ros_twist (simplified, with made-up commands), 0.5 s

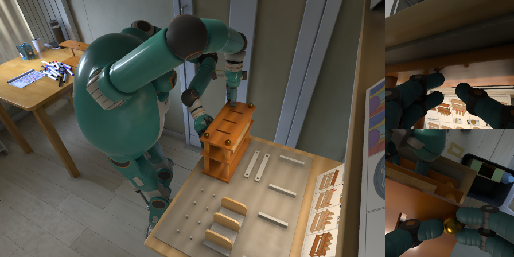R 413 -76 189, 0 1 -100, 1 100 1, 11, tips 0 -14 129, 12 14 131, -12 13 131. L 360 -185 43, 47 -64 -61, 80 60 0, 12, tips 0 15 145, 12 -14 147, -12 -14 147. Base. Camera 323 -867 753, -6 75 -66, 100 4 -5

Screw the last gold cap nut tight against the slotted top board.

right_twist: {linear: {x: 0.002, y: 0.000, z: 0.000}, angular: {x: 0.00, y: -0.03, z: 1.93}}
right_gripper: {position: 0.023}
right_thumb: {thumb_x: 0.000, thumb_y: -0.013, thumb_z: 0.001}
right_index: {index_x: 0.000, index_y: 0.010, index_z: 0.001}
right_middle: {middle_x: 0.000, middle_y: 0.013, middle_z: 0.000}
left_twist: {linear: {x: 0.000, y: 0.000, z: 0.000}, angular: {x: 0.00, y: 0.00, z: 0.00}}
left_gripper: {position: 0.015}
left_thumb: {thumb_x: 0.000, thumb_y: 0.000, thumb_z: 0.000}
left_index: {index_x: 0.000, index_y: 0.000, index_z: 0.000}
left_middle: {middle_x: 0.000, middle_y: 0.000, middle_z: 0.000}
cmd_vel: {linear: {x: 0.000, y: 0.000}, angular: {z: 0.000}}
